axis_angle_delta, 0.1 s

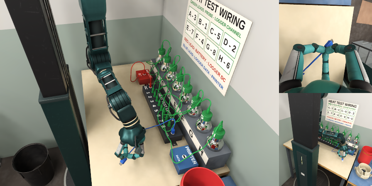R 110 -307 80, -27 -17 -95, -83 55 14, 1, tips 0 -10 137, 5 3 134, -9 5 137. Base. Camera 36 -748 797, 21 73 -65, 96 -26 1

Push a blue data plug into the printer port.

position: 2.5 2.0 1.6; rotation: 0.31 -0.91 -0.29 15.8; gripper: 0.0; thumb: 0.0 1.2 -0.9; index: -1.2 -0.7 -1.0; middle: 1.5 -0.9 -1.3
base: 0.0 0.0 0.0
